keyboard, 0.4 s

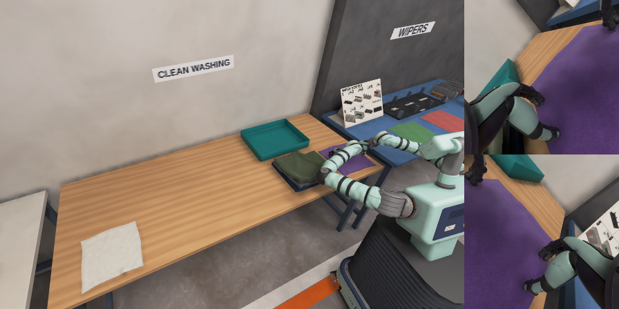R 850 1040 1216, 0 100 0, -38 0 92, 52, tips 13 8 105, 18 72 106, 3 73 105. L 659 1040 1139, 0 100 0, 38 0 -93, 54, tips 13 -6 104, 18 -72 106, 3 -73 105. Base. Camera 1064, -1 65 76, 100 2 0

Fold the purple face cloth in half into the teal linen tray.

R> d1 f9 z3 L> f10
